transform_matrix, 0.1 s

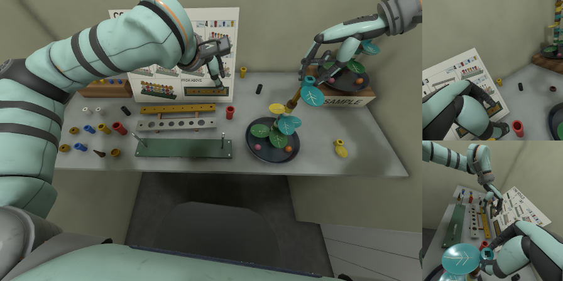R 462 -167 253, -30 16 -94, 47 88 0, 10, tips 12 23 104, 13 53 105, 5 38 53. L 498 24 204, 0 -42 -91, -100 -1 0, 21, tips 13 -16 105, 13 -63 105, 5 -36 62. Base. Camera 181 9 465, 45 8 -89, 12 -99 -3
right matrix: -0.831 0.470 -0.298 0.462 0.441 0.883 0.163 -0.167 0.339 0.004 -0.941 0.253; gripper: 0.010; thumb: 0.012 0.023 0.104; index: 0.013 0.053 0.105; middle: 0.005 0.038 0.053
left matrix: 0.007 -1.000 0.005 0.498 -0.906 -0.009 -0.422 0.024 0.422 -0.001 -0.906 0.204; gripper: 0.021; thumb: 0.013 -0.016 0.105; index: 0.013 -0.063 0.105; middle: 0.005 -0.036 0.062
base: 0.000 0.000 0.000

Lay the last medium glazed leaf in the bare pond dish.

right matrix: -0.831 0.469 -0.299 0.462 0.441 0.883 0.162 -0.166 0.340 0.002 -0.940 0.243; gripper: 0.000; thumb: 0.013 0.034 0.101; index: 0.014 0.042 0.102; middle: 0.005 0.037 0.054
left matrix: 0.007 -1.000 0.004 0.498 -0.907 -0.009 -0.421 0.024 0.421 -0.001 -0.907 0.204; index: 0.013 -0.062 0.105; middle: 0.005 -0.037 0.063
